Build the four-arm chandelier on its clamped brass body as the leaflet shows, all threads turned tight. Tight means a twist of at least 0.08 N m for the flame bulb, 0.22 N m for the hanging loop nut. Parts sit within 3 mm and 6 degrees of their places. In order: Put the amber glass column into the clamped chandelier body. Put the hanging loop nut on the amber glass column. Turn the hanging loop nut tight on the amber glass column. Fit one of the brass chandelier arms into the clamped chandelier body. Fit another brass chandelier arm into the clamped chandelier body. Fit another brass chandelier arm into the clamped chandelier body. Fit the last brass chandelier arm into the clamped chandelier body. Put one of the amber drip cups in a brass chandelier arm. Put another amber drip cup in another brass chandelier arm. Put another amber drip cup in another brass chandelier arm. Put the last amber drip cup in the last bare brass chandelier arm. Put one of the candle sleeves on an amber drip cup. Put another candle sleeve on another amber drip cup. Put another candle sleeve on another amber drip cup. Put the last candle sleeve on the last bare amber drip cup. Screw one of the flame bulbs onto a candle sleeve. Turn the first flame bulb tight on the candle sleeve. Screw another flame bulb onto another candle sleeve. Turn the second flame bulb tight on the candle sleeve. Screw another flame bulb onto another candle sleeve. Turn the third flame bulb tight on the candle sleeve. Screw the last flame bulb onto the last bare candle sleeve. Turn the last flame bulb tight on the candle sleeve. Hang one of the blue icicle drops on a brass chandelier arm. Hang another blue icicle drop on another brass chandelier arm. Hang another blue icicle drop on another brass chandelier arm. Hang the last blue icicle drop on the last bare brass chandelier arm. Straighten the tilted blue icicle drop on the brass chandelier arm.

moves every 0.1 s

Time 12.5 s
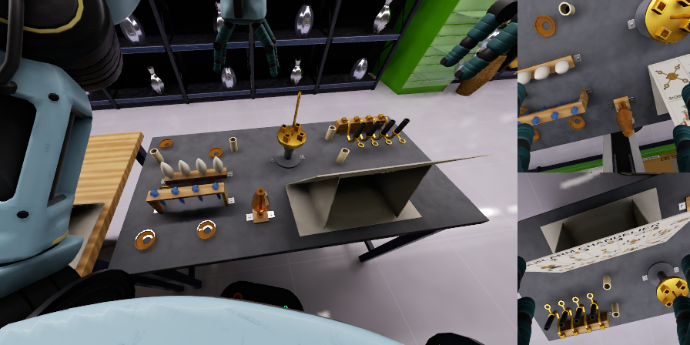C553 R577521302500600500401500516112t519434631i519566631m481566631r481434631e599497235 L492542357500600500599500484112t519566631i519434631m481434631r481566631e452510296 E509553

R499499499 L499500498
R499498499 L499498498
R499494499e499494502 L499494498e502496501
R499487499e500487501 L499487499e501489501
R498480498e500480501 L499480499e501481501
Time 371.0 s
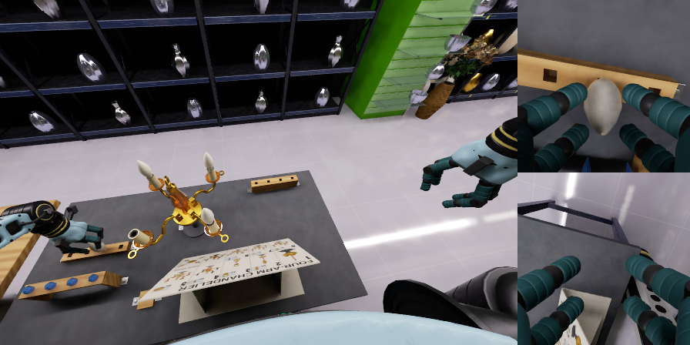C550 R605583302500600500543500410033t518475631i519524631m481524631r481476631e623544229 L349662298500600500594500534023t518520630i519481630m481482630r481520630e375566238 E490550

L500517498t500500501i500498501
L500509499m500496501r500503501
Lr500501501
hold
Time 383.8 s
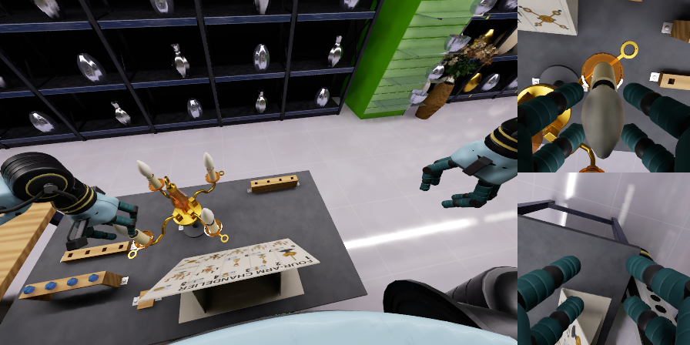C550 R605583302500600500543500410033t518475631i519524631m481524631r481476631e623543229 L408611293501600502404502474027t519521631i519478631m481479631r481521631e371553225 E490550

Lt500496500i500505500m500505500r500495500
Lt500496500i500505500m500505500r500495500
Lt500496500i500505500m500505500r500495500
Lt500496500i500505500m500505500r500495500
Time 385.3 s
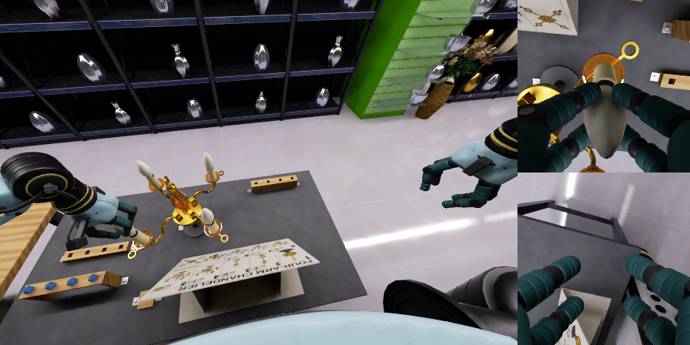C550 R605584302500600500543500410033t518475631i519524631m481524631r481476631e623543229 L409611293501600502403502474006t519512630i519491632m481487630r481515631e371553225 E490550

Lt500490496m500516493r500480491
L499499498500507500500
L499499498500519500500m500514494
L499499498500535501500i500520489
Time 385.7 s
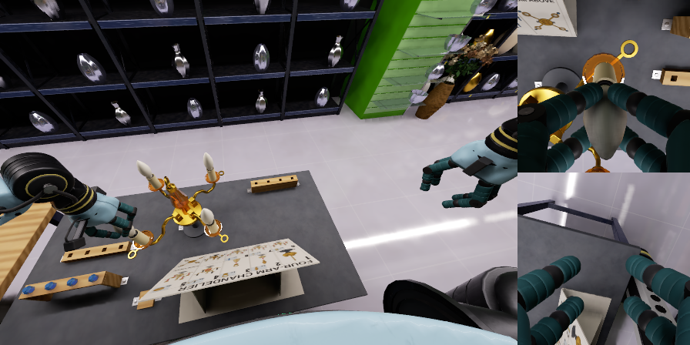C550 R605584302500600500543500410033t518475631i519524631m481524631r481476631e623543228 L408612293501600502402502482003t519510629i519492631m481488629r481514630e371553224 E490550

L499499499501550501500
L499500499501560501500
L499500499501564501500
L499500499501565501500
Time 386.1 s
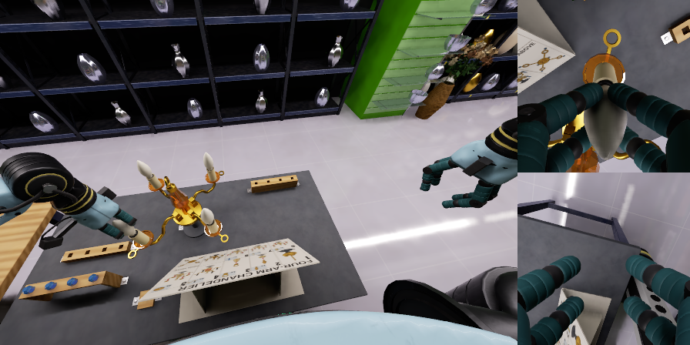C550 R605583302500600500543500410033t518475631i519524631m481524631r481476631e623543229 L408612293502600502412500548002t519510629i519492631m481488629r481514630e371553225 E490550

L499500499501566501500
L499500500501566501500
L500500500501566501500
L500500500501566501500i500519490r500480491
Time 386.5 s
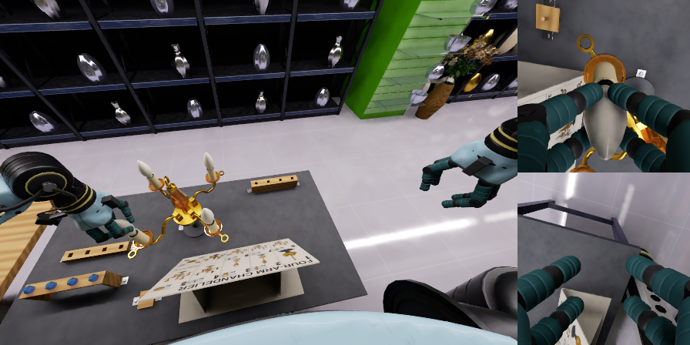C550 R605584302500600500543500410033t518475631i519524631m481524631r481476631e623543229 L408612293502600501475499597002t519510629i519492631m481488629r481514630e371554225 E490550

L500500500502566501500
L500500500502566501500
L501500500502566501500
L501500499501566502500
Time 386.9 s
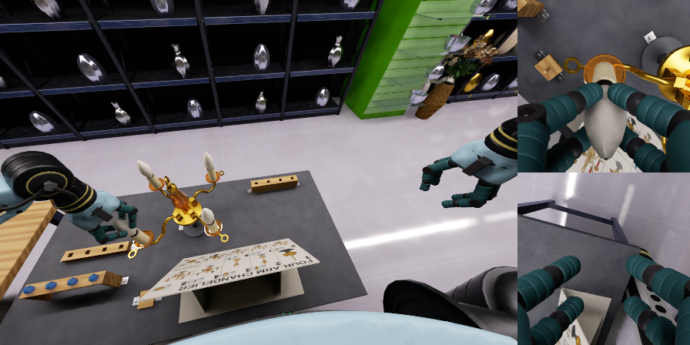C550 R605583302500600500543500410033t518475631i519524631m481524631r481476631e623543229 L408612294502600501554498584002t519510629i519492631m481488629r481514630e371554225 E490550

L501500499501566501500e500498502
L501500499501566501500
L501500499501566501500m500515493r500481491
L501500499501566501500
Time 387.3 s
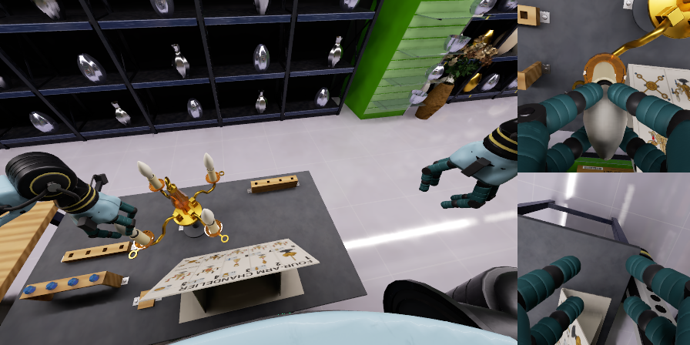C550 R605584302500600500543500410033t518475631i519524631m481524631r481476631e623543229 L408612293501600501598498518002t519510629i519492631m481488629r481514630e371554226 E490550

L501500499501565501500
L501500499501565501500
L500500499501566501500
L500500498501566501500
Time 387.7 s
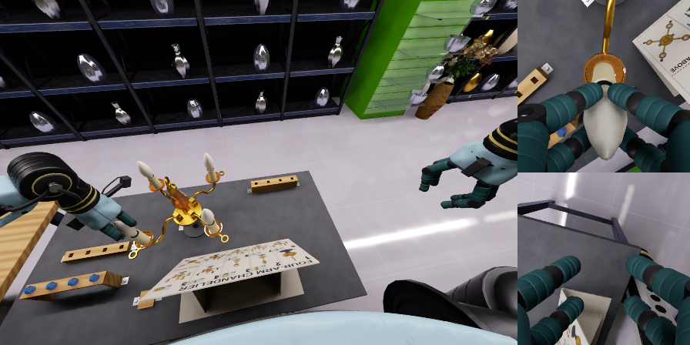C550 R605584302500600500543500410033t518475631i519524631m481524631r481476631e623543229 L409613293501600501580500440002t519510629i519492631m481488629r481514630e371555226 E490550

L500500498501566501500
L500500498501566501500
L500500498501566501500
L500500498500560501500t499493498m501515493r501480491
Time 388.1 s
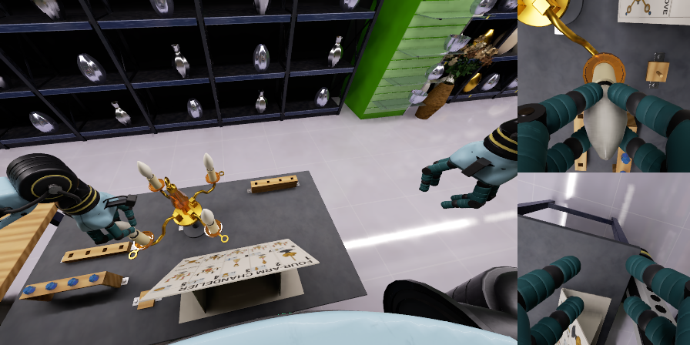C550 R605584302500600500543500410033t518475631i519524631m481524631r481476631e623543228 L409613293501600502511502401002t519510629i519492631m481488629r481514630e371555225 E490550

L499500498500549501500
L499499498500533501500
L499499498500517500500
hold
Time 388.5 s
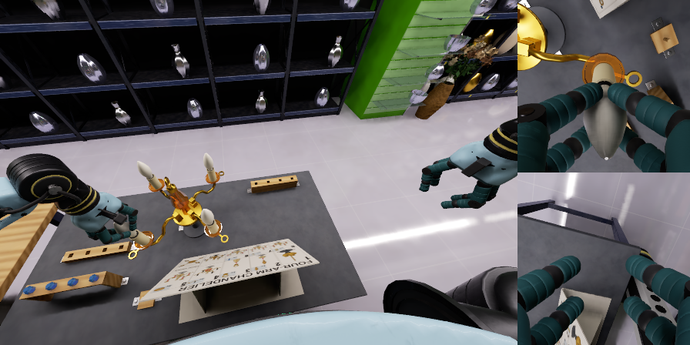C550 R605584302500600500543500410033t518475631i519524631m481524631r481476631e623543228 L409613293501600502466502406003t519510630i519492631m481488629r481514630e371555225 E490550

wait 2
Lt499494498i501515493m501512495r501485494
Lt500498499i500505498m500504498r500495498
Lt500501500i500499500m500499500r500501500
Lt500503500i500497500m500497500r500503500
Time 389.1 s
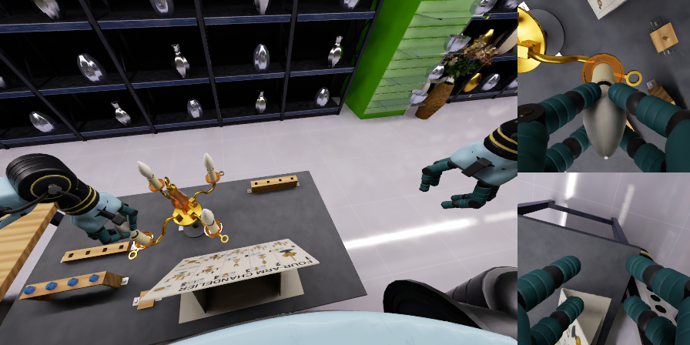C550 R605584302500600500543500410033t518475631i519524631m481524631r481476631e623543228 L409613293501600501463502407005t519511630i519490632m481487630r481515631e371555225 E490550

Lt500505500i500496499m500496500r500505500
Lt499510501i500487499m500491501r500509500
Lt499509501i500486499m500489501r500509500
Li500487499m500489501r500503500
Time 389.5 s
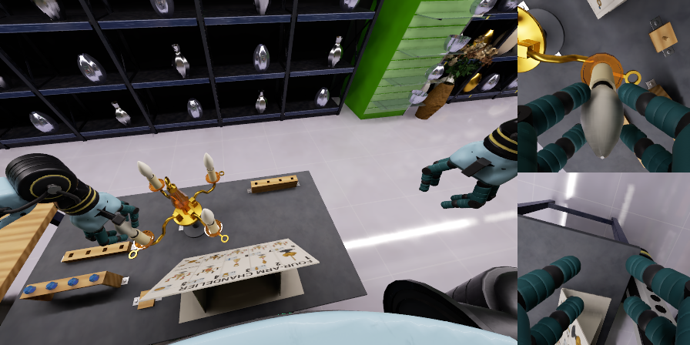C550 R605584302500600500543500410033t518475631i519524631m481524631r481476631e623543229 L409613293501600501463502407024t519520631i519480631m481479630r481522631e371555225 E490550

L500500500500498500500i500496500m500498501
L500500499500488500500i500501500
L500500499500474500500m500503500
L500500499500457499500i500503500m500502500
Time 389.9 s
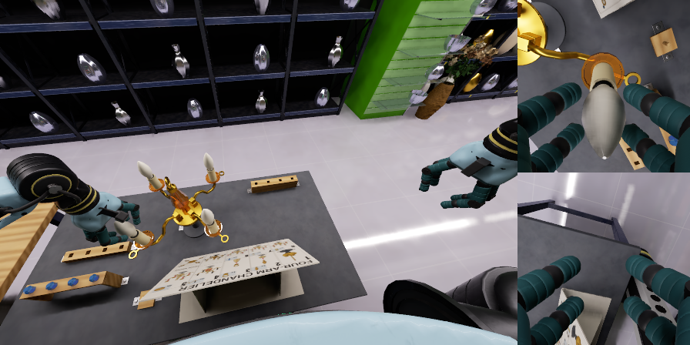C550 R605584302500600500543500410033t518475631i519524631m481524631r481476631e623543229 L409613293501600501476501403030t518522631i519476631m481477631r481522631e371555225 E490550

L500499499500445499500
L500499500499438499500
L500500500499435499500
L500500499499434499500
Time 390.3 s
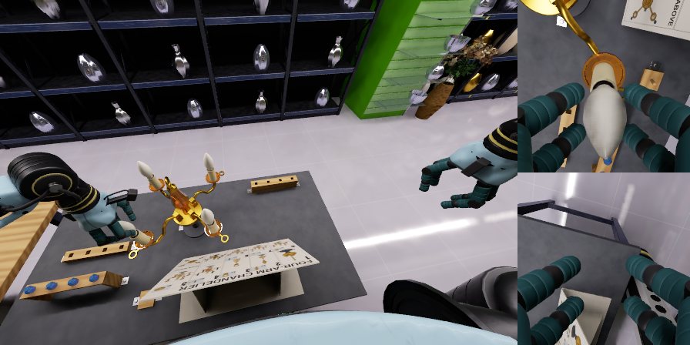C550 R605584302500600500543500410033t518475631i519524631m481524631r481476631e623543229 L409613294501600501547500412028t518522631i519478631m481478631r481522631e371555226 E490550

L500500499500434499500
L499499499500434499500
L499499499499434499500
L499500499499434499500
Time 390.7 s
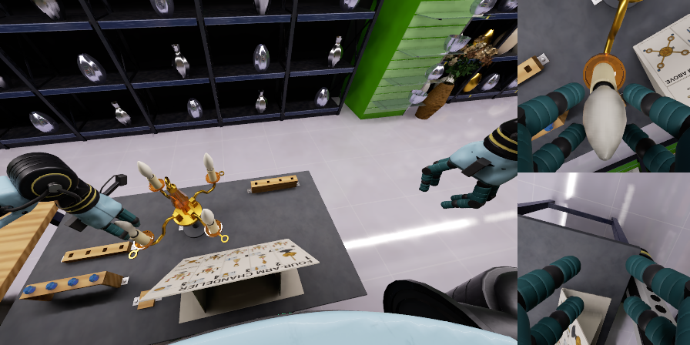C550 R605584302500600500543500410033t518475631i519524631m481524631r481476631e623543229 L408613294501600501597499474028t518522631i519478631m481478631r481522631e371555226 E490550

L499500499499434499500
L499500499499435499500
L499499498499435499500
L499499498499434499500
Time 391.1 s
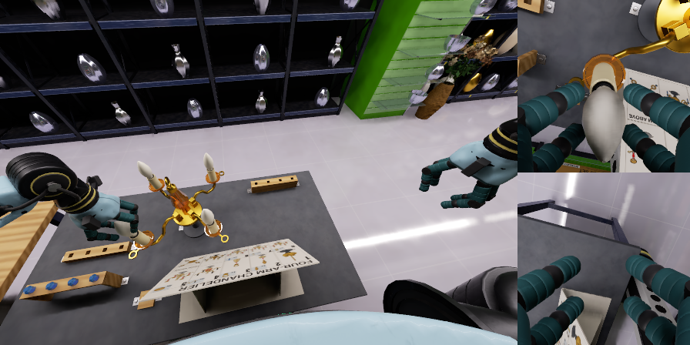C550 R605584302500600500543500410033t518475631i519524631m481524631r481476631e623543229 L408613294502600501585498553028t518522631i519478631m481478631r481522631e371556225 E490550

L500500498499434499500
L500500499499434499500
L500500499499434499500e499497499
L500500498499434499500
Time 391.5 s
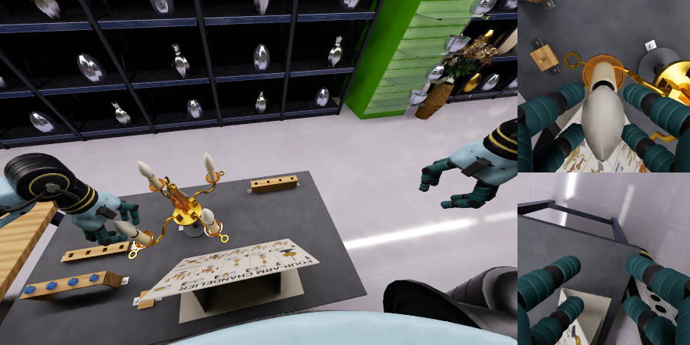C550 R605584302500600500543500410033t518475631i519524631m481524631r481476631e623543229 L408613293502600501519498598028t518522631i519478631m481478631r481522631e371556225 E490550

L500499498499434500500
L500499498499435499500
L500499498499435499500
L500500498499434499500
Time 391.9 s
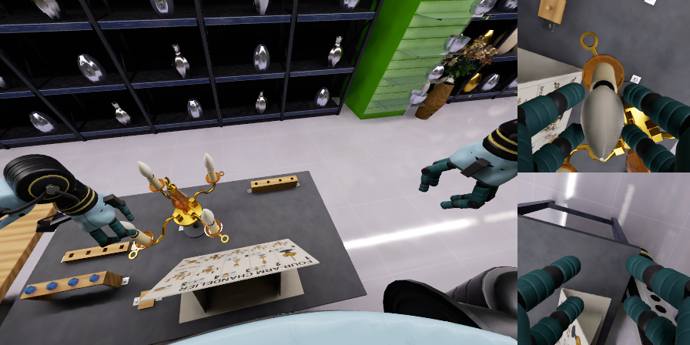C550 R605584302500600500543500410033t518475631i519524631m481524631r481476631e623543229 L408613293502600502441499581028t518522631i519478631m481478631r481522631e371555224 E490550

L500500498499434499500
L501500499499434499500
L501500499499436499500
L501500499500446499500
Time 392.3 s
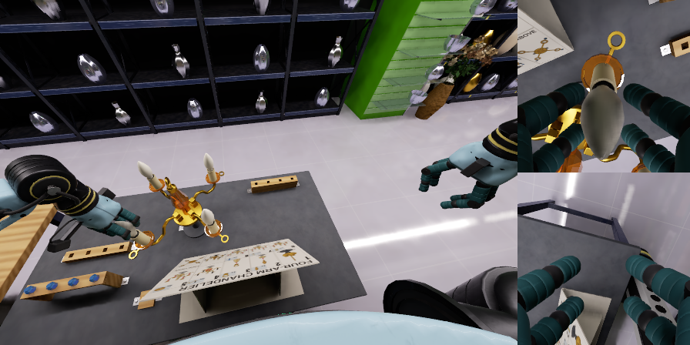C550 R605584302500600500543500410033t518475631i519524631m481524631r481476631e623543229 L408613293501600502401501513028t518522631i519478631m481478631r481522631e371556225 E490550

L500499499500458499500
L500499498500475499500
hold
L500500499500497500500
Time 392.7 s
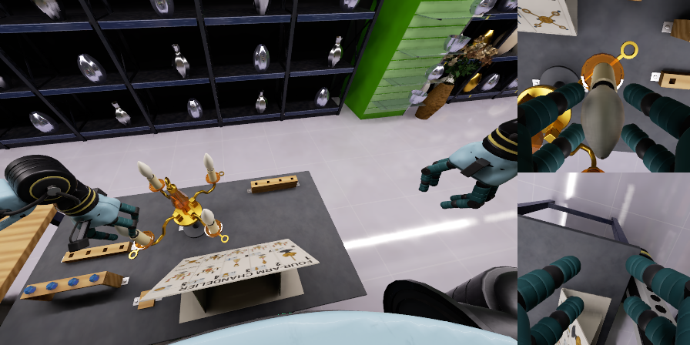C550 R605584302500600500543500410033t518475631i519524631m481524631r481476631e623543229 L408613293501600502403502474028t518522631i519478631m481478631r481522631e371556224 E490550

hold
hold
Lt500496500i500504500m500505500r500496500
hold
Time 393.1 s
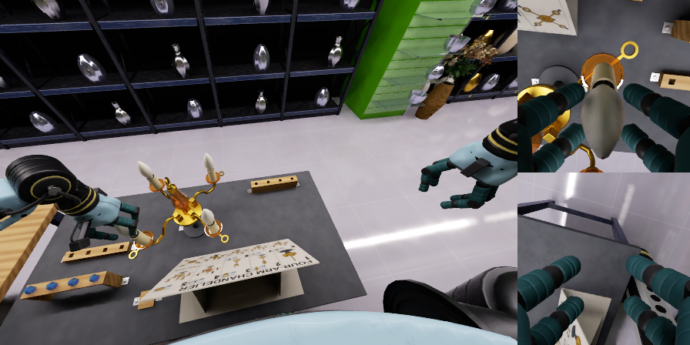C550 R605584302500600500543500410033t518475631i519524631m481524631r481476631e623543229 L408613293501600502404502474026t518521631i519479631m481479631r481522631e371556225 E490550

Lt500496500m500505500r500496500
Lt500496500i500504500m500505500r500496500
Lt500496500m500505500r500496500
Lt500496500i500504500m500505500r500496500
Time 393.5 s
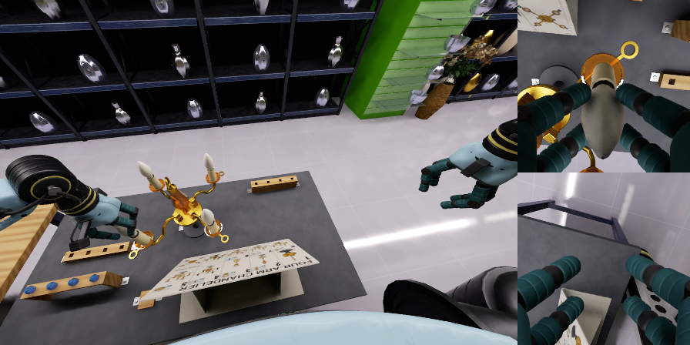C550 R605584302500600500543500410033t518475631i519524631m481524631r481476631e623543229 L408613293501600502403502474016t518516631i519483631m481484631r481517631e371556225 E490550

Lt500496500i500504500m500505499r500496500
Lt500501500m500500499r500496500
Lt500498499i500503499m500505498r500496499
Lt500493497i500510496m500513495r500490496
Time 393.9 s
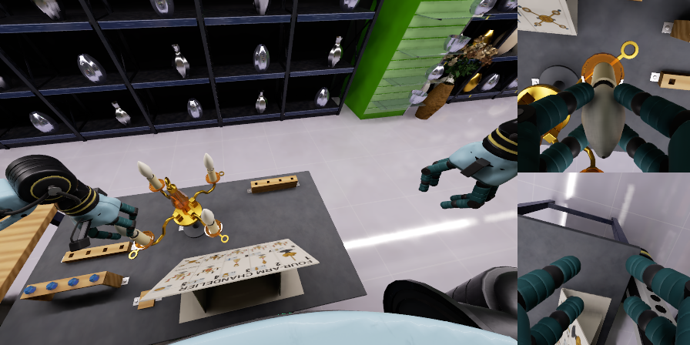C550 R605584302500600500543500410033t518475631i519524631m481524631r481476631e623543229 L408613293501600502403502474013t518514631i519485631m481486631r481514631e371556225 E490550

Lt500488495i500517493m500519492r500483492
Lt500488495i500518492m500520491r500482491
L499499498500502500500
L499499498500512500500
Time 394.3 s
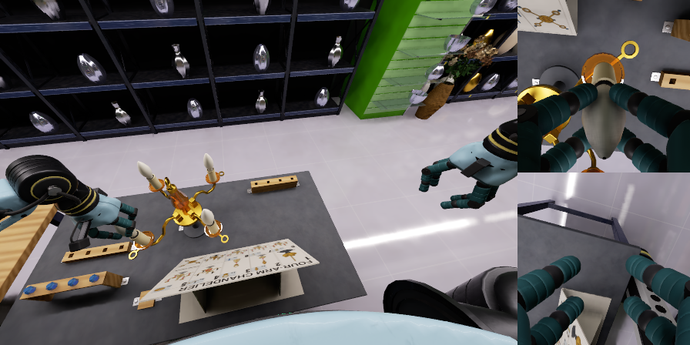C550 R605584302500600500543500410033t518475631i519524631m481524631r481476631e623543228 L408613293501600502403502476008t519511630i519488630m481489630r481511630e371556224 E490550

L499499498500526500500r500484493
L499499498501543501500m500517492
L499499498501556501500
L499499498501563501500
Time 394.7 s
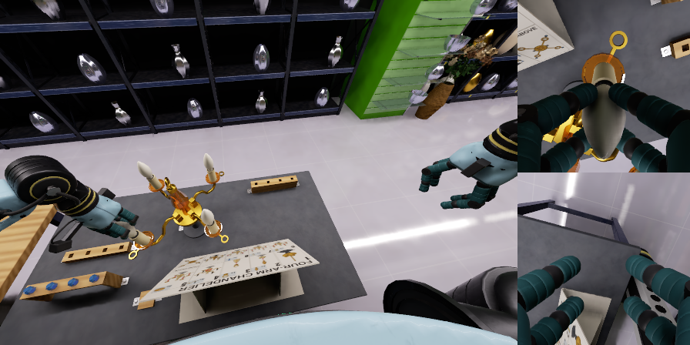C550 R605584301500600500543500410033t518475631i519524631m481524631r481476631e623543228 L408613293502600502404501529007t519511630i519488630m481489630r481511630e371556224 E490550

L499499498501566501500
L499499499501566501500
L499499499501567502500e499497502
L499499499501567502500
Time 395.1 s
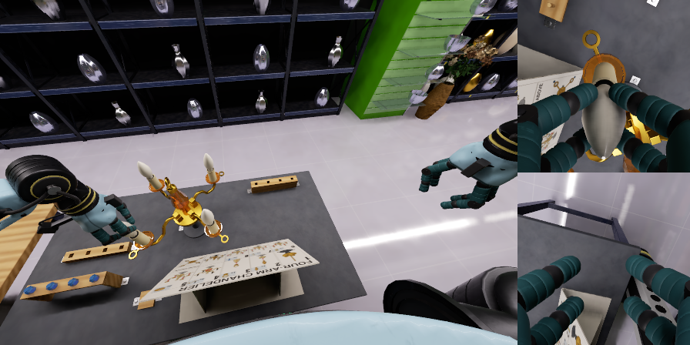C550 R605585302500600500543500410033t518475631i519524631m481524631r481476631e623543228 L408614293502600502456499590007t519511630i519488630m481490630r481511630e371556225 E490550

L499499499501566501500
L499499499501566501500
L499499499501566501500
L500499499502566501500
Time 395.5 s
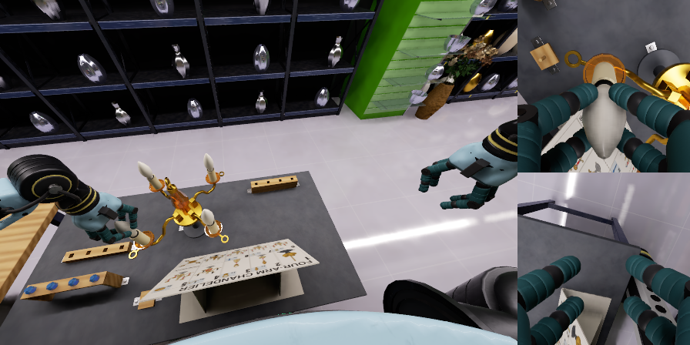C550 R605585302500600500543500410033t518475631i519524631m481524631r481476631e623543228 L408614293502600501536498593007t519511630i519488630m481490630r481511630e371556225 E490550

L500499499501566501500
L500500499501566501500
L500500499501566501500
L501500499501566501500
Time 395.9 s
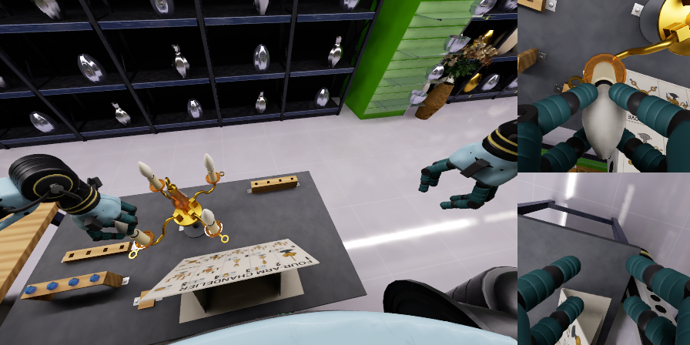C550 R605585302500600500543500410033t518475631i519524631m481524631r481476631e623543228 L408614293501600501593498537007t519511630i519488630m481490630r481511630e371556226 E490550

L501500499501566501500i501517492m501516492r501485493
L501500499501566501500
L501500499501565501500
L501500499501565501500
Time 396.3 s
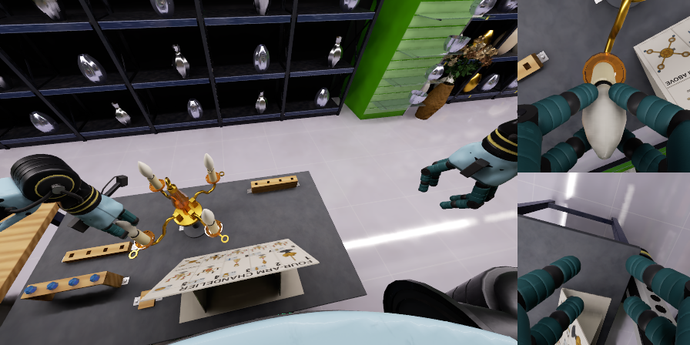C550 R605585302500600500543500410033t518475631i519524631m481524631r481476631e623543229 L409614293501600501591500458007t519511630i519488630m481490630r481511630e371556226 E490550

L500500499501566501500
L500500498501566501500
L500500498501566501500
L500500498501566501500e499497500
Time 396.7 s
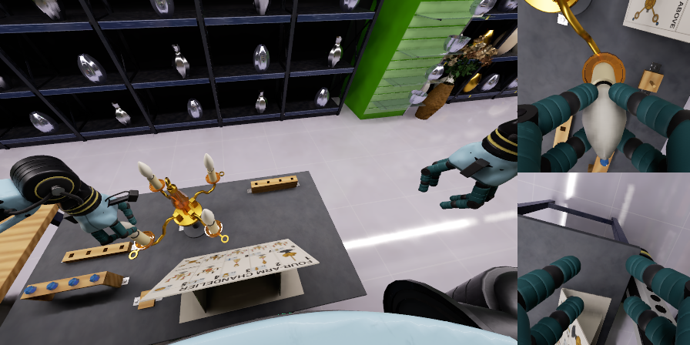C550 R605585302500600500543500410033t518475631i519524631m481524631r481476631e623543229 L409614293501600502531501405007t519511630i519488630m481490630r481511630e371556225 E490550

L500499499501564501500
L500499499500555501500
L500499498500542501500
L500500498500525500500
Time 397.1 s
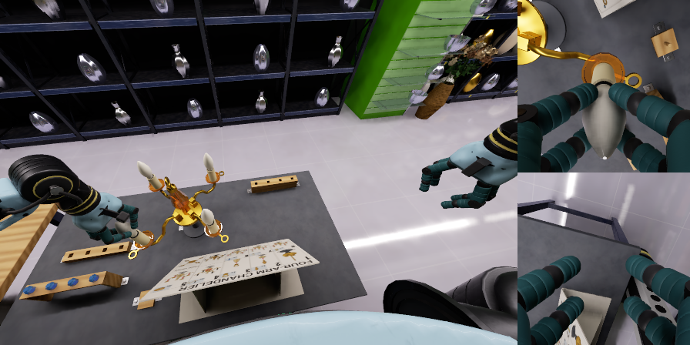C550 R605584302500600500543500410033t518475631i519524631m481524631r481476631e623543228 L409613293501600502468502405007t519511630i519488630m481490630r481511630e371555225 E490550

Li501517491m501516492r501485493
L500499498500503500500i501517491m501516492r501485493
Li501517491m501516492r501485493
Li501517492m501516492r501485493
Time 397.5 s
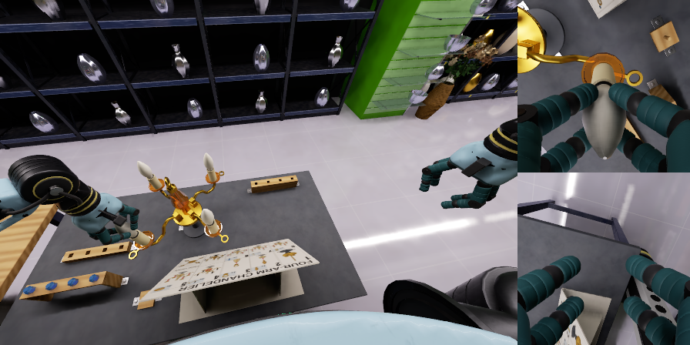C550 R605584302500600500543500410033t518475631i519524631m481524631r481476631e623543228 L409613293501600502463502407007t519511630i519488630m481490630r481511630e371555225 E490550

Lt499493497i501513494m501512494r501489495
Lt500498499i500504498m500504498r500496498
Lt500501500i500499500m500499500r500501500
Lt500503500i500497500m500497500r500503500
Lt500505500i500496500m500495500r500505500
Lt499509500i500492500m500490500r500509500
Lt499510501i500491501m500489500r500510501
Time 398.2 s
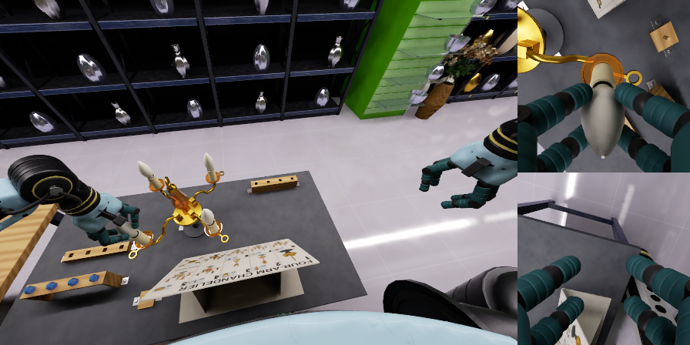C550 R605584302500600500543500410033t518475631i519524631m481524631r481476631e623543229 L409613293501600502463502407018t519517630i519483630m481484630r481516630e371555225 E490550

Lt499505501i500492501m500491500r500507501
L500500499500498500500i500498501m500497501r500502501
L500500499500488500500
L500500499500474499500m500502500
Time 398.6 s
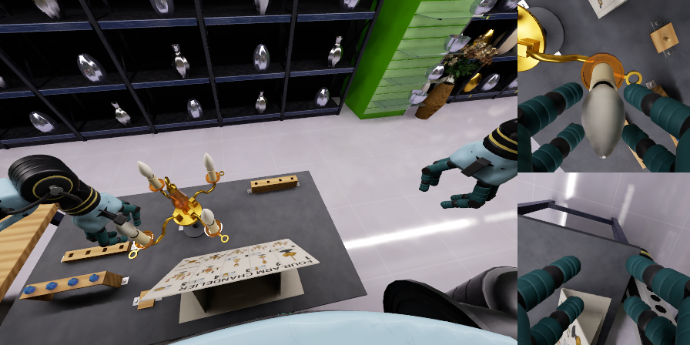C550 R605584302500600500543500410033t518475631i519524631m481524631r481476631e623543229 L409613293501600502467502406029t518522631i519477631m481477631r481522631e371555225 E490550

L500500499500457499500
L500499499499444499500m500501500
L500499500499437499500
L500499500499435499500
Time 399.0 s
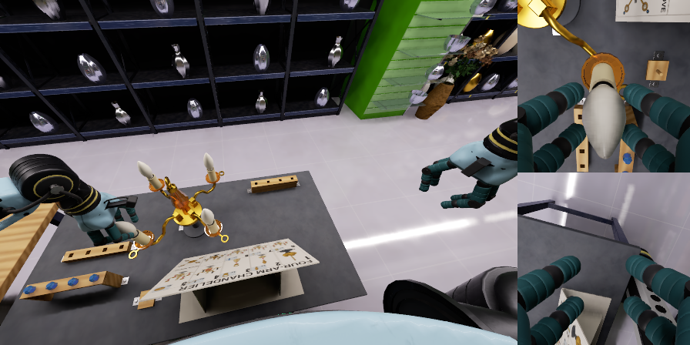C550 R605584302500600500543500410033t518475631i519524631m481524631r481476631e623543229 L409613293501600501528501404028t518522631i519478631m481478631r481522631e371556226 E490550

L499500500500434499500
L499500499500434499500
L499500499499434499500
L500499499499435499500
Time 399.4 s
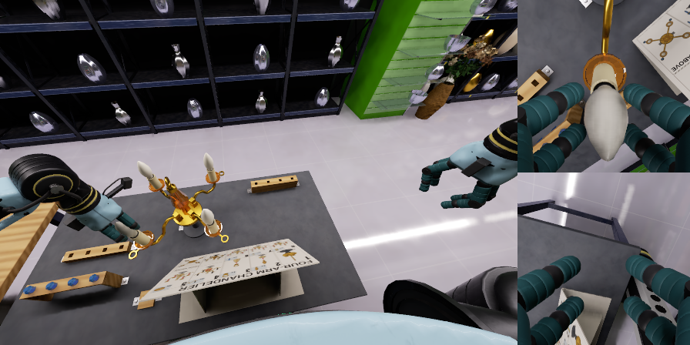C550 R605584302500600500543500410033t518475631i519524631m481524631r481476631e623543229 L408613293501600501589499455028t518522631i519478631m481478631r481522631e371556226 E490550

L499499499499435499500e499497500
L499500499499434499500
L499500499500434499500
L499500498499434499500
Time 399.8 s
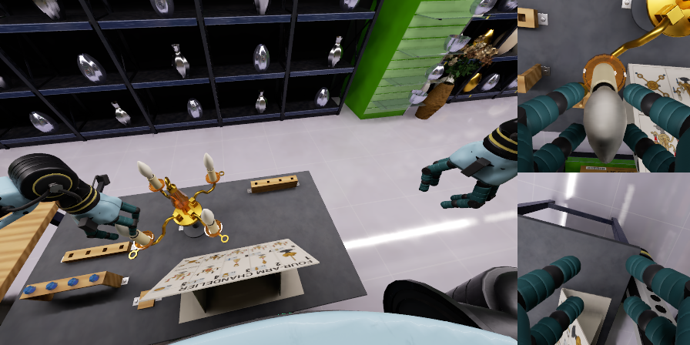C550 R605584302500600500543500410033t518475631i519524631m481524631r481476631e623543229 L408614294502600501594498535028t518522631i519478631m481478631r481522631e371555226 E490550

L499499498499434499500
L499499498499434499500
L500500499499434499500
L500500499499434499500
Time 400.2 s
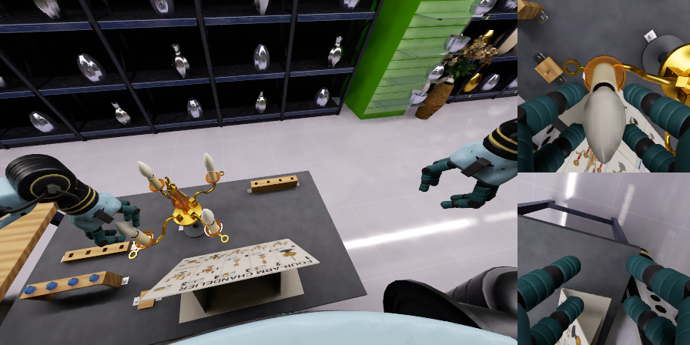C550 R605584302500600500543500410033t518475631i519524631m481524631r481476631e623543229 L408613293502600501538498592028t518522631i519478631m481478631r481522631e371555225 E490550

L500500498499435499500
L500499498499435499500
L500499498499434499500
L500499498499434499500
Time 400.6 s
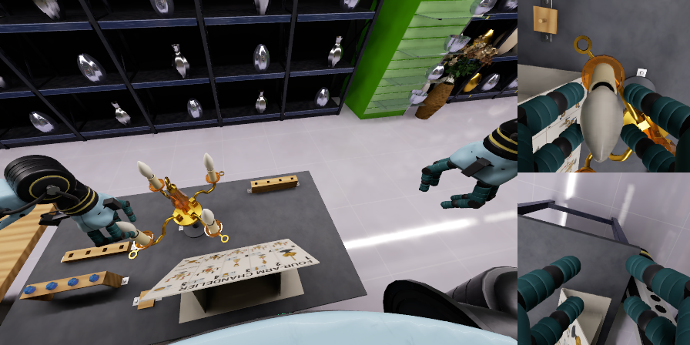C550 R605584302500600500543500410033t518475631i519524631m481524631r481476631e623543229 L408613293502600502459499591028t518522631i519478631m481478631r481522631e371555224 E490550

L500500498499434499500
L501500498499434499500
L501500499499434499500
L501500499499436499500
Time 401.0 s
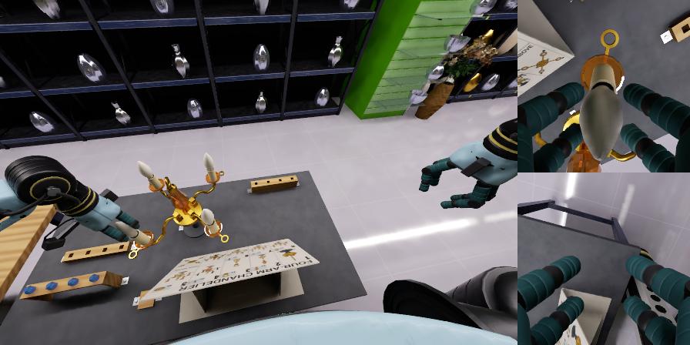C550 R605584302500600500543500410033t518475631i519524631m481524631r481476631e623543229 L408613293501600502405500532028t518522631i519478631m481478631r481522631e371556224 E490550

L500500499499446499500
L500500499500458499500e499497500
L500499499500475499500
hold
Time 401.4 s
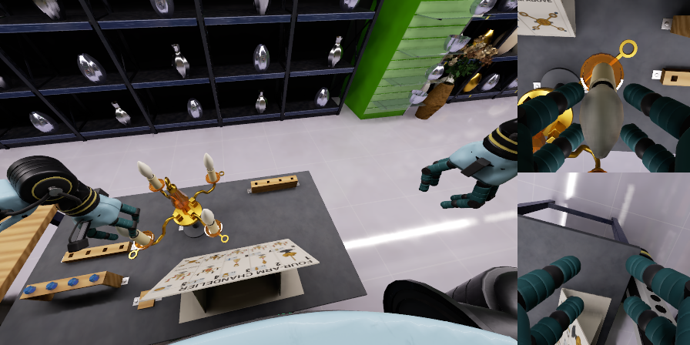C550 R605584302500600500543500410033t518475631i519524631m481524631r481476631e623543229 L408614293501600502403501476028t518522631i519478631m481478631r481522631e371555225 E490550

hold
L500500498
L500500498500500500500
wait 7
Lt500496500i500505500m500505500r500495500
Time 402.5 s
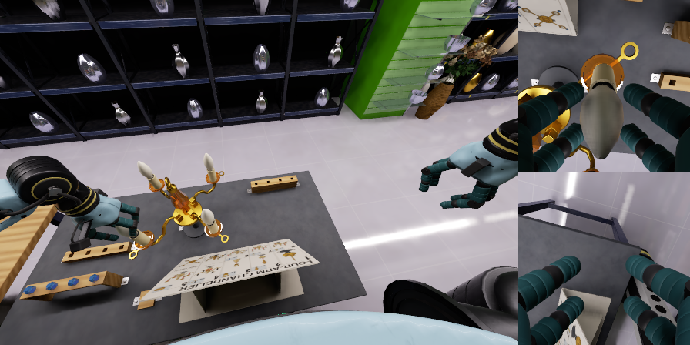C550 R605584302500600500543500410033t518475631i519524631m481524631r481476631e623543229 L408614293501600502404502474028t518522631i519478631m481478631r481522631e371555225 E490550

hold
Lt500496500i500505500m500505500r500495500
Lt500496500i500505500m500505500r500495500
Lt500496500i500505500m500505500r500495500
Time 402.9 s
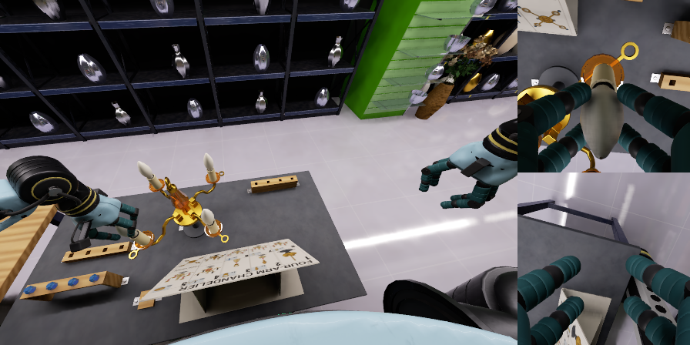C550 R605584302500600500543500410033t518475631i519524631m481524631r481476631e623543229 L408614293501600502404502474018t518517631i519483631m481483631r481516631e371555225 E490550

Lt500496500i500505500m500505500r500495500
L499500498t500496501i500501500m500501500r500499500
Lt500496500m500500499
Lt500498499i500507498m500507498r500494498
Lt500495497i500515494m500515494r500486495
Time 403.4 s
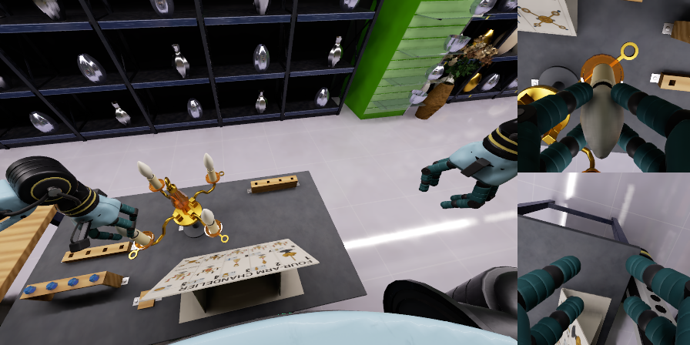C550 R605584302500600500543500410033t518475631i519524631m481524631r481476631e623543229 L408614293501600502404502474012t518513631i519484632m481484631r481514631e371555224 E490550

Lt500493497i500517493m500518493r500485494
Lt500493496i500516493r500485493
L499499498500507500500t500492497i500516493m500517493r500484493
L499499498500519500500r500483493
